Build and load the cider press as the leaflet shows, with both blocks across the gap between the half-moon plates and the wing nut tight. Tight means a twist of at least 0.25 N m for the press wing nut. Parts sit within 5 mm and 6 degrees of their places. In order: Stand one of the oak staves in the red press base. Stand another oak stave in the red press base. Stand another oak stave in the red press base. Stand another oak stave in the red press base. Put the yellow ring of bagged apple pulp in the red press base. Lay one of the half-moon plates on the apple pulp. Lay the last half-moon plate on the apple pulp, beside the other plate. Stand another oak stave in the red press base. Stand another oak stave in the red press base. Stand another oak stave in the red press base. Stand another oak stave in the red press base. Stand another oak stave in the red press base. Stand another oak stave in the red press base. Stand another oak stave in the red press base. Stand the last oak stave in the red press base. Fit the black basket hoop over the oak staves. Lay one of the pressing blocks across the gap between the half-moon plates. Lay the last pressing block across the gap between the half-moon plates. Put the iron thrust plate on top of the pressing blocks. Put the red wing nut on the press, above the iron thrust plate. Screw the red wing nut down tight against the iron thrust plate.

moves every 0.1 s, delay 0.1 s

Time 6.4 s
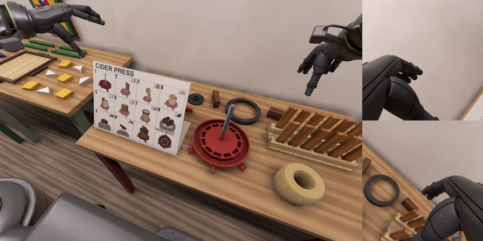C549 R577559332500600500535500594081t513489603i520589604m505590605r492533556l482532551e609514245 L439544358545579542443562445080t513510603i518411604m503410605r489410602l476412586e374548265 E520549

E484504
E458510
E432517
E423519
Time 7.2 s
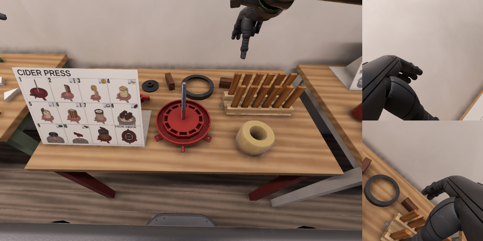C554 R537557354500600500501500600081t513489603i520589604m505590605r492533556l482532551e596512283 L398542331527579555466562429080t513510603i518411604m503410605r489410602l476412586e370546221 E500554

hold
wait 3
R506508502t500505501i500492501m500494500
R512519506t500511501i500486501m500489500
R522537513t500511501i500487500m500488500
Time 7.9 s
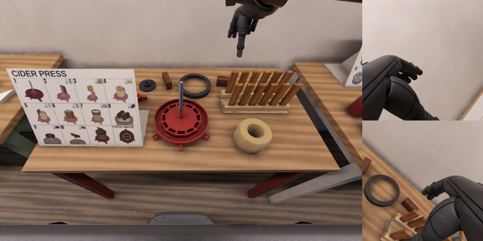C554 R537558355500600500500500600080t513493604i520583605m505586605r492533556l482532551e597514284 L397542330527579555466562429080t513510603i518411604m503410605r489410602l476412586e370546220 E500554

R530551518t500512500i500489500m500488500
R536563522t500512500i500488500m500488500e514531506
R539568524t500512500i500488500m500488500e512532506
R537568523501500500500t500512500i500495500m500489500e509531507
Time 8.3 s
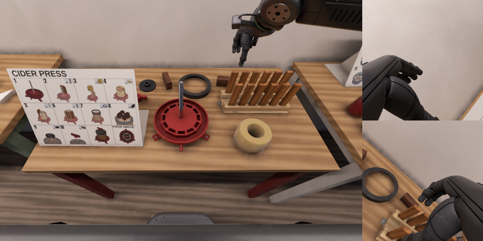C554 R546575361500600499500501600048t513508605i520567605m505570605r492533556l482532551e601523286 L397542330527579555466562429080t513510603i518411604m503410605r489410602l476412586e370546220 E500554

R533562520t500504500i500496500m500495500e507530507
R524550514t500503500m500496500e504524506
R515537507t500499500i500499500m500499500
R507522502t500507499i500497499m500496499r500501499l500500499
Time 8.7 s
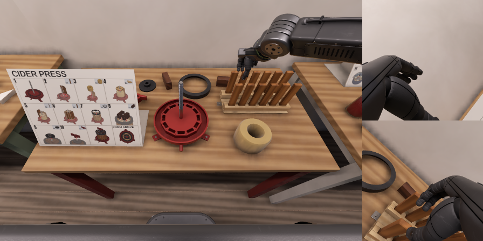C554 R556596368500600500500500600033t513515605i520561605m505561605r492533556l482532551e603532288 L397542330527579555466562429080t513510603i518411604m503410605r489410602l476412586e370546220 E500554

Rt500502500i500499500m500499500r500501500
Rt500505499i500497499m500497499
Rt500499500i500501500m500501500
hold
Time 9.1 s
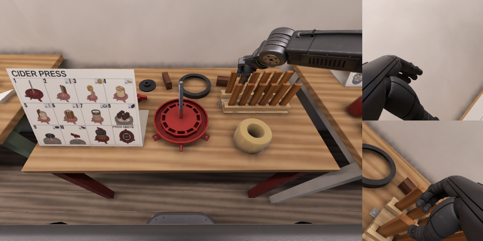C554 R556599368500600500500500600028t513519604i520559605m505560605r492534556l482532550e603533288 L397542330527579555466562429080t513510603i518411604m503410605r489410602l476412586e370546220 E500554

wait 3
R501499499
hold
hold
R501506499t500501500
R501514499t500506499i500498500m500498500r500500499
R500521499t500501500i500501500m500500501r500499500
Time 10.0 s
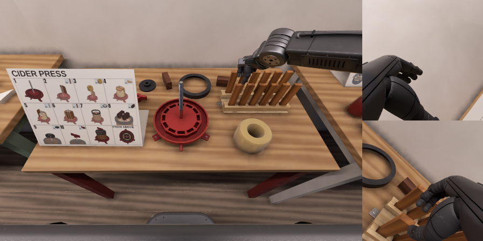C554 R557601368500600500500500600026t513521604i520560605m505560605r492534555l482532550e603534289 L397542330527579555466562429080t513510603i518411604m503410605r489410602l476412586e370546220 E500554

R500524499500500501500t500504500i500498500m500498500r500500499
R500522499t500500501i500499500m500498500r500500501
R501517499t500503501i500496501m500495500
R501510498t500504500i500496500m500495500
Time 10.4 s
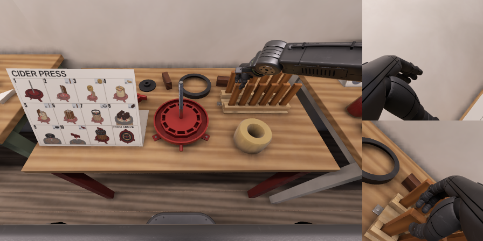C554 R556608368499600500500500600023t513522605i520558605m505557605r492534556l482532550e602537290 L397542330527579555466562429080t513510603i518411604m503410605r489410602l476412586e370546220 E500554

Rt500505500i500495500m500495500
R500501499t500505500i500494500m500495500
Rt500504500m500495500
Rt500505500i500495500m500495500
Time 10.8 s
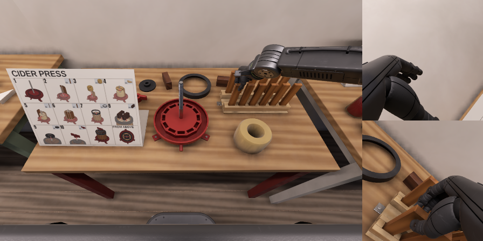C554 R556609368499600500500500600011t513528605i520552606m505551605r492534556l482532550e602538290 L397542330527579555466562429080t513510603i518411604m503410605r489410602l476412586e370546220 E500554

Rt500503500i500494500m500497500
Rt500500499i500496500m500500499
Rt500506498i499498499m500497499r500500499
Rt501512496i499497498m500495498r500500497l501501498
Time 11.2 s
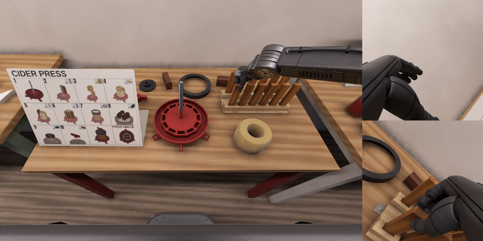C554 R556609368499600500500500600009t513528605i520549606m505549605r492534555l482533550e602538290 L397542330527579555466562429080t513510603i518411604m503410605r489410602l476412586e370546220 E500554

Rt501515495i499496497m500494497
R501495499i499495498r500500497l501500498
R501486499t501513496i499494498l500500498
R501476499r500500498
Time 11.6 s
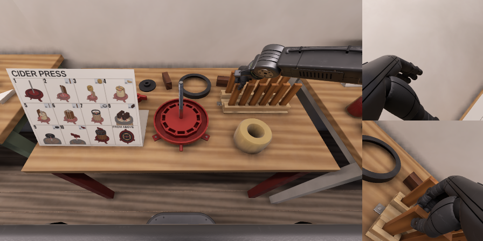C554 R556608368499600500500500600008t513529604i520550605m506549605r492534552l482533547e603537290 L397542330527579555466562429080t513510603i518411604m503410605r489410602l476412586e370546220 E500554

R500468499t501512496r500500498l500500498
R494467498500499500500
R484471497500497500500r500500498l500501498
R468478495500494500500
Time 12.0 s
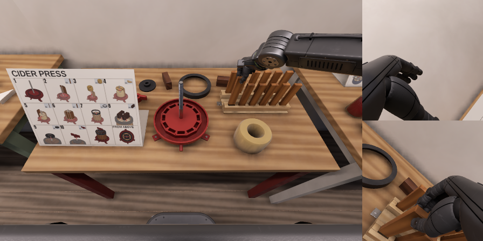C554 R555598368499600500499500600008t513529604i520550605m506549605r492534550l482533545e603534289 L397542330527579555466562429080t513510603i518411604m503410605r489410602l476412586e370546220 E500554

R450483494500489500500r500500498l500501498e479489515
R435487492500485500500e471490521
R424490491500482500500e464490524
R419492490500480500500r500501499l500501499e459493526
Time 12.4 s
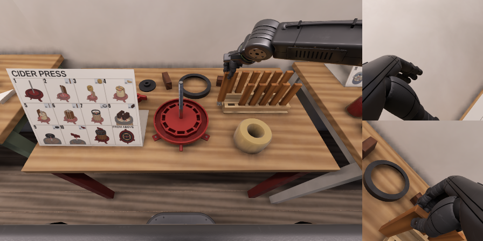C554 R536593366500600500485500599008t513529604i520550605m506549605r492534548l482534543e595530294 L397542330527579555466562429080t513510603i518411604m503410605r489410602l476412586e370546220 E500554

R418495490500480500500e455495526
R418496490500480500500e452498525
R420498490500480501500e450501523
R426499491500482501500r499501499
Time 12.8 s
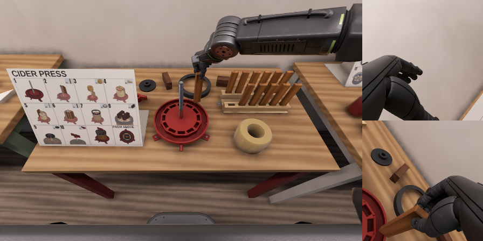C554 R508592363501600500463500593008t513529604i520550605m506549605r492535548l482535542e580529302 L397542330527579555466562429080t513510603i518411604m503410605r489410602l476412586e370546220 E500554

R437501492500486501500
R454503493500491501500
R472507495501495501500
R487508497
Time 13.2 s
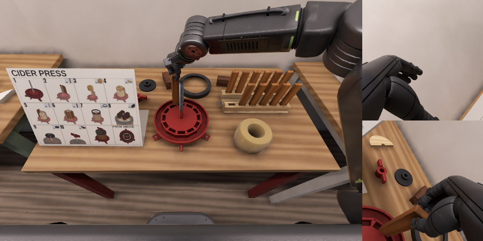C554 R491593361500600499451501587008t513529604i520550605m506549605r491535547l482535542e568530307 L397542330527579555466562429080t513510603i518411604m503410605r489410602l476412586e370546220 E500554

R496506498
hold
hold
R501500499
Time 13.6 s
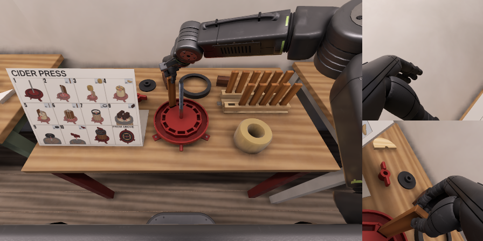C554 R489594361500600500450500587008t513529604i520550605m506549605r491535547l482535542e567531307 L397542330527579555466562429080t513510603i518411604m503410605r489410602l476412586e370546220 E500554

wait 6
R502499499500499500500
R502500499
R502501499500498500500
R502502499
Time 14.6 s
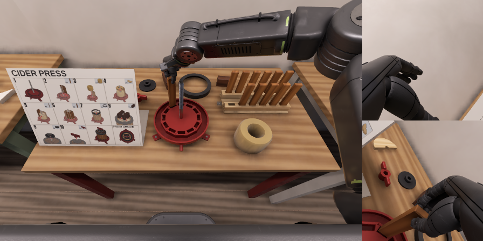C554 R490595361500600500450500586008t513529604i520550605m506549605r491535547l482535542e567532307 L397542330527579555466562429080t513510603i518411604m503410605r489410602l476412586e370546220 E500554

R501503499
R501505499t502512496r500501500
R501506499
R501506499
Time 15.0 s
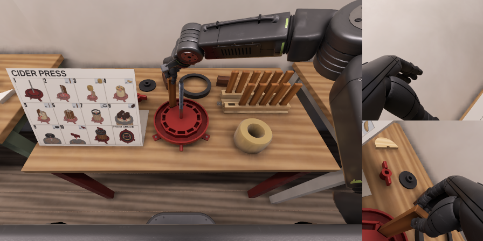C554 R490596361500600500449500586008t513529604i520550605m506549605r491536547l482535542e567533308 L397542330527579555466562429080t513510603i518411604m503410605r489410602l476412586e370546220 E500554

R501506499
R501506499e497501501
R501506499
R501506499
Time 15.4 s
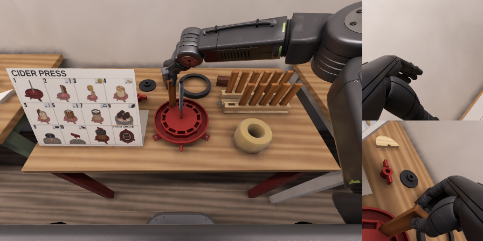C554 R490599361500600500449500586008t513529604i520550605m506549605r491536547l482535542e567533308 L397542330527579555466562429080t513510603i518411604m503410605r489410602l476412586e370546220 E500554

R501506499t501506498i499497499m499497499
R501507499t499500500i500499500m500499500
R501505499t500499500i500501500m500501500
Rt500499500i500502500m500502500
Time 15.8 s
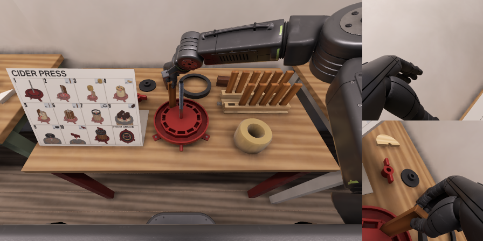C554 R490601361500600500449500586010t513528605i520550606m506550605r491536547l482535542e567535308 L397542330527579555466562429080t513510603i518411604m503410605r489410602l476412586e370546220 E500554

Rt500499500i500503500m500503500
Rt500498500i500503500m500503500
Rt500492500i500508500m500508500r500499503l500499503
R501500499
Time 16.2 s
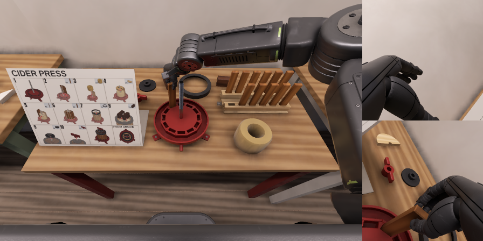C554 R490601361500600500449500586015t513526605i520554605m506553605r491536547l482535542e567535308 L397542330527579555466562429080t513510603i518411604m503410605r489410602l476412586e370546220 E500554

Rr500498506l501498505
Ri500501500r500500503l500499502
Rr500501503l501498503
Rr500500502
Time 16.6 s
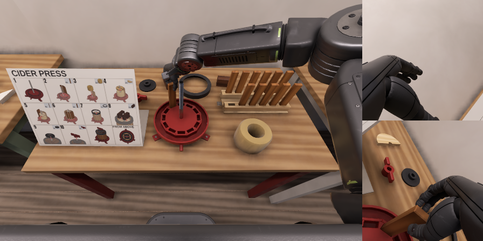C554 R490601361500600500449500586028t513519605i520560605m505560605r491535552l482533547e567535308 L397542330527579555466562429080t513510603i518411604m503410605r489410602l476412586e370546220 E500554

hold
Rl500500501
R501492499r500500501
R502482499
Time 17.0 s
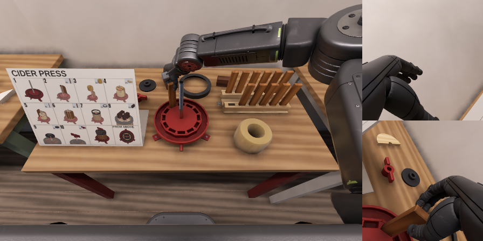C554 R490601361500600500449500586028t513519605i520559605m505560605r491534554l482532549e567535308 L397542330527579555466562429080t513510603i518411604m503410605r489410602l476412586e370546220 E500554

R507476501500501501500r500499501l500501501
R515475504500502500500
R532478511500506500500e519489492
R550481518500511500500e527491490
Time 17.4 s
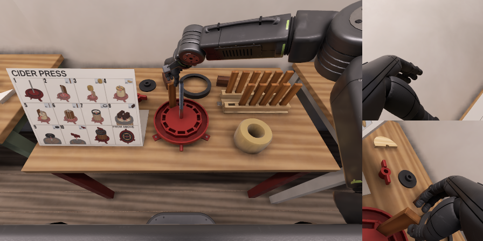C554 R492594362500600500450500587028t513519605i520559605m505560605r492534555l482533550e570531307 L397542330527579555466562429080t513510603i518411604m503410605r489410602l476412586e370546220 E500554

R567486525500515500500e534494487
R578491529500518500500e536498486
R584498532500520500500e535504486
R586503533500521500500e531508488
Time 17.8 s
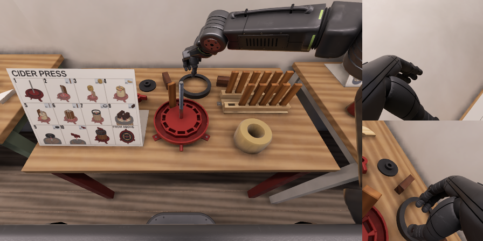C554 R514590371499600500465500594028t513519605i520559605m505560605r492534555l482533550e582530302 L397542330527579555466562429080t513510603i518411604m503410605r489410602l476412586e370546220 E500554

R586511533500521500500e526512490
R585517532500521499500e520515493
R576522528500519499500e514517496
R565524524500516499500e509519499
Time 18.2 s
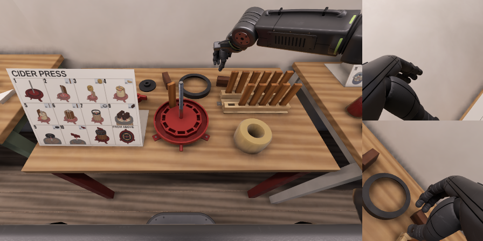C554 R541594382499600499488500599028t513519605i520559605m505560605r492534555l482533550e589535299 L397542330527579555466562429080t513510603i518411604m503410605r489410602l476412586e370546220 E500554

R547527517501511499500e504517501
R528530510t500502500i500499500m500499500
R513530504t500506500i500495500m500495500
R505526501i500495500m500495500
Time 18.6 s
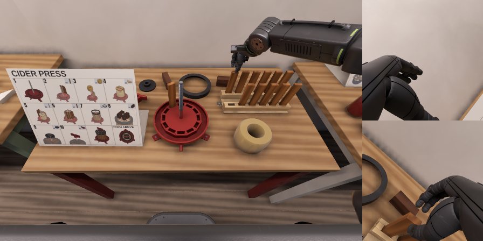C554 R556603387499600500500500600026t513520605i520559605m505559605r492534555l482533550e590540299 L397542330527579555466562429080t513510603i518411604m503410605r489410602l476412586e370546220 E500554

R501519499500500500500t499505500i500494500m500495500
Rt499505500i500494500m500495500
Rt500505500i500494500m500495500
Rt500505500i500494500m500495500
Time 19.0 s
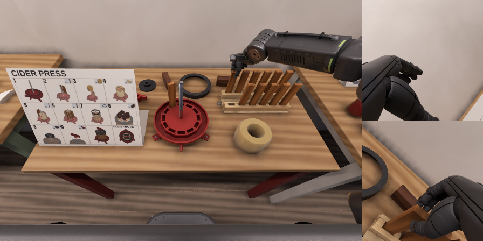C554 R557609388500600500500500600012t512527605i520551606m505552605r492534555l482533550e590542300 L397542330527579555466562429080t513510603i518411604m503410605r489410602l476412586e370546220 E500554

R501500499t500501500i500499500m500494500
R501500499t500503499i500498499m500499499
Rt501509497i499496498m500498498r500500499l501500499
Rt502514495i499494498m499496497r500500497l501500498
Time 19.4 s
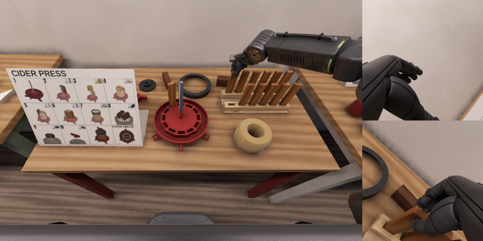C554 R557609388500600500500500600009t512528605i520549605m506550605r492534555l482533550e590543300 L397542330527579555466562429080t513510603i518411604m503410605r489410602l476412586e370546220 E500554

Rt501514496i499493498m499494498
Rt501513496l501500498
R501496499r500500498l500500498
R501487499m500494497r500500498
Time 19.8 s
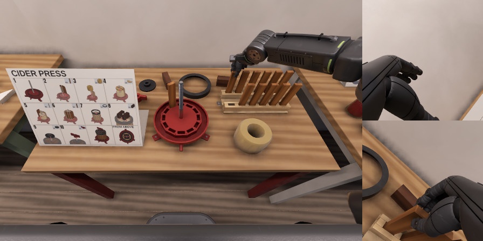C554 R557609388500600500500500600008t512529605i521549606m505549606r492533553l483533548e590543300 L397542330527579555466562429080t513510603i518411604m503410605r489410602l476412586e370546220 E500554

R500477499r500500498l500500498
R499470498
R495469496r500500498l500501498e500484497
R483475491e496482499
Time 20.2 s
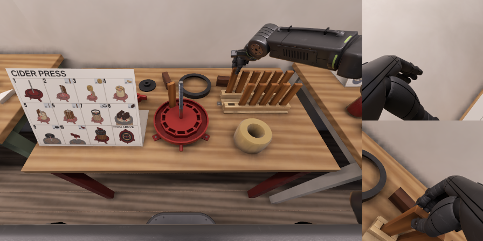C554 R556602387500600500500500600008t512529605i521549606m505549605r492533550l482533545e591539299 L397542330527579555466562429080t513510603i518411604m503410605r489410602l476412586e370546220 E500554

R467482484e492484502
R447487476t502513496r500501498l500501499e486483504
R433489470
R423490466
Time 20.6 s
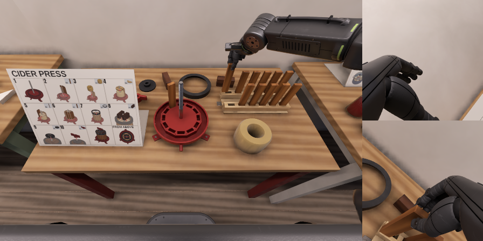C554 R541596381500600500500500600008t512529605i521549606m506549605r492534548l482535544e587533300 L397542330527579555466562429080t513510603i518411604m503410605r489410602l476412586e370546220 E500554

R419490464e464485513
R418491463r500501499l500500499e457486514
R421492465e454487513
R431494469e456491511
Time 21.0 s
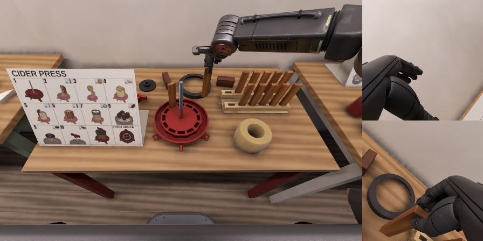C554 R518593371500600500501500600008t512529605i521549606m506549605r492535547l482535543e575528304 L397542330527579555466562429080t513510603i518411604m503410605r489410602l476412586e370546220 E500554

R445498474e462495509
R464504482
R480507489
R492507495
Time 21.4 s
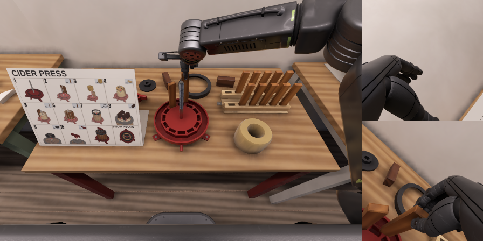C554 R500594364500600500501500600008t512529605i521549606m506549605r492535547l481535543e565527307 L397542330527579555466562429080t513510603i518411604m503410605r489410602l476412586e370546220 E500554

hold
hold
hold
hold
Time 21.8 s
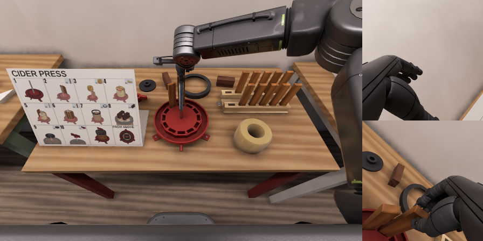C554 R499595363500600500500500600008t512529605i521549606m506549605r492535547l481535543e564528307 L397542330527579555466562429080t513510603i518411604m503410605r489410602l476412586e370546220 E500554

hold
R500500500500502500500
R499502501500503500500
R499503500
R500504500
R501504499
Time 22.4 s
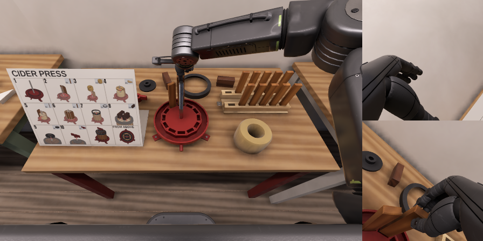C554 R498596364500600500503500600008t512529605i521549606m506549605r492535547l481535543e563529307 L397542330527579555466562429080t513510603i518411604m503410605r489410602l476412586e370546220 E500554

R501505499m499495498r499501500
R502506499501501501500i498493497
R502506499
R502507498
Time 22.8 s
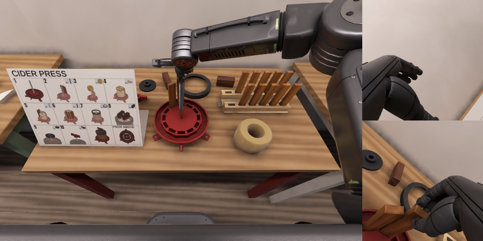C554 R498598364499600500504500600008t512529605i520549605m505549605r491536547l481535543e563530308 L397542330527579555466562429080t513510603i518411604m503410605r489410602l476412586e370546220 E500554

R502506498500500501500
R502506498
R502506499t502509497i499495498m500496498
R501506499t500502500i500499500m500499500
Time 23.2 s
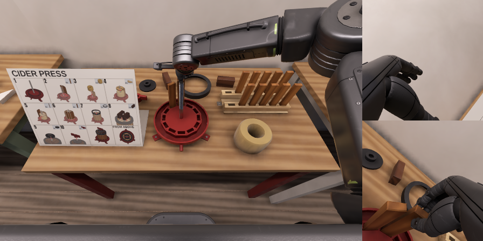C554 R499600363499600500504500600008t512529605i520549605m505549605r491536547l481535543e564531308 L397542330527579555466562429080t513510603i518411604m503410605r489410602l476412586e370546220 E500554

R501506499t500499500i500501500m500501500
Rt500499500i500501500m500502500
Rt500498500i500502500m500502500
Rt500498500i500503500m500503500
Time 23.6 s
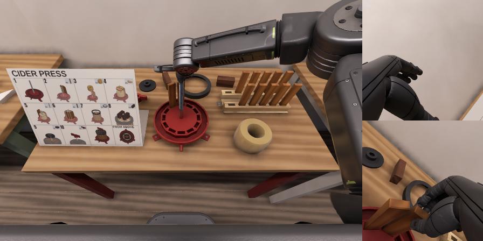C554 R499602363498600500504500600011t512527605i520550606m505551605r491536547l481535543e563532308 L397542330527579555466562429080t513510603i518411604m503410605r489410602l476412586e370546220 E500554

Rt500494500i500507500m500506500r500500501l500500501
Rt500493500i500508500m500507500r501497503l501499504
Rr500498505l501499503
Rr500499503l501498503
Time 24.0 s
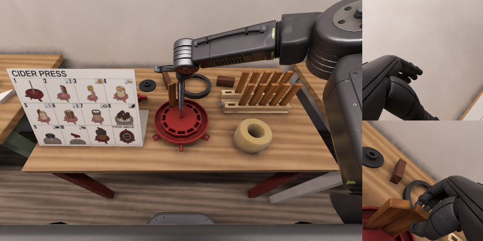C554 R499602363499600500504500600025t512521605i520558606m505558606r492534549l482534545e563532308 L397542330527579555466562429080t513510603i518411604m503410605r489410602l476412586e370546220 E500554

Rr500500502l500499504
Rr500500502
R501496499
R501487499r500500502
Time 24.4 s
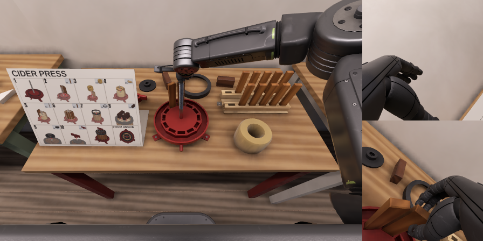C554 R499602363499600500504500600028t512519605i520560606m505559606r492534553l482533549e563532308 L397542330527579555466562429080t513510603i518411604m503410605r489410602l476412586e370546220 E500554

R504478499r500500502l501500501
R511475499e509485494
R524476500r500500501e520485491
R544480502500499500500r500500501e536488487
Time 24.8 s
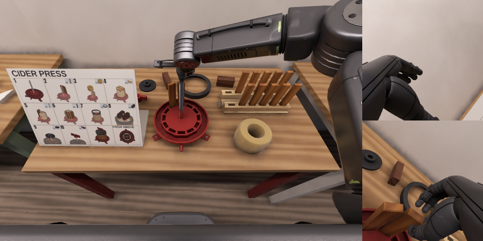C554 R500596364499600500504500600028t512519605i520560606m505559606r492534555l482533550e567528306 L397542330527579555466562429080t513510603i518411604m503410605r489410602l476412586e370546220 E500554

R563483504e550493482
R579488505e560497476
R587494505500499500500e562502471
R590501505500498499500e560507468
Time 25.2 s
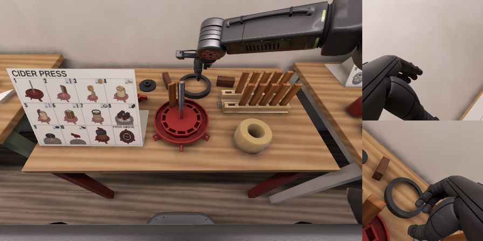C554 R524591365498600501503499600028t512519605i520560606m505559606r492533555l482533550e585526299 L397542330527579555466562429080t513510603i518411604m503410605r489410602l476412586e370546220 E500554

R590508505e555512467
R589515505e549517468
R584520504500499499500e542519470
R573523503
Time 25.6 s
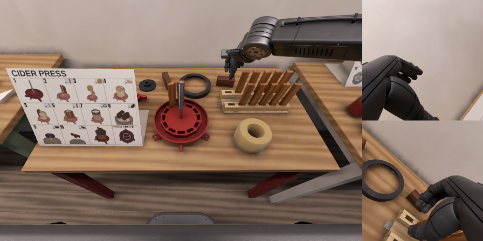C554 R550593367499600501501499600028t512519605i520560606m505559606r492533555l482533550e602531288 L397542330527579555466562429080t513510603i518411604m503410605r489410602l476412586e370546220 E500554

R556525502e524524483
R535528501e514524492
R518529501t501507500i500494500m500495500
R508528500m500494500
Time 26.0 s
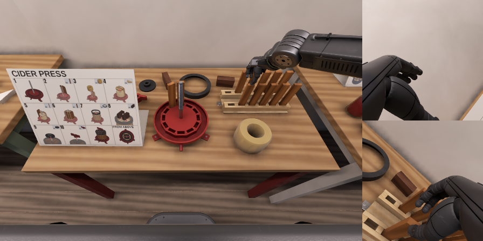C554 R567602368499600500500500600027t512519605i520559606m505559606r492533555l482533550e608538284 L397542330527579555466562429080t513510603i518411604m503410605r489410602l476412586e370546220 E500554

R502522499t500507500i499494500m500494500
R501513499t500507500i499494500m500494500
Rt500506500i500494500m500494500
Rt500506499i500494499m500494499
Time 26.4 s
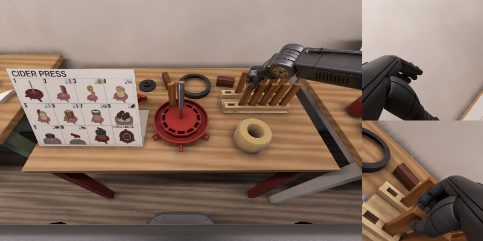C554 R568609368500600500500500600010t513528605i520551606m505551606r492533555l482533550e608541285 L397542330527579555466562429080t513510603i518411604m503410605r489410602l476412586e370546220 E500554

R500500499t500504499i500498499m500498499
Rt501510497i499497499m500497498r500500499l500500499
Rt501514495i499495498m500495497r500500497l500500498
Rt501515495i499493498m500494497
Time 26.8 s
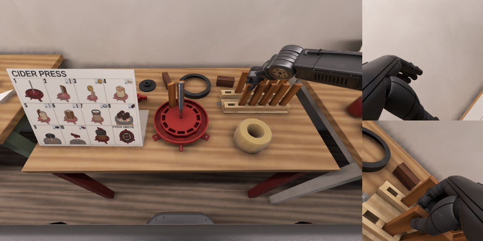C554 R568609368500600500500500600008t513530605i520550606m505550605r492533553l482533549e608541285 L397542330527579555466562429080t513510603i518411604m503410605r489410602l476412586e370546220 E500554

Rt501513495r500500498l501500498
Rr500500498l501501498
Rr500500498
Rr500500498l500500498
hold
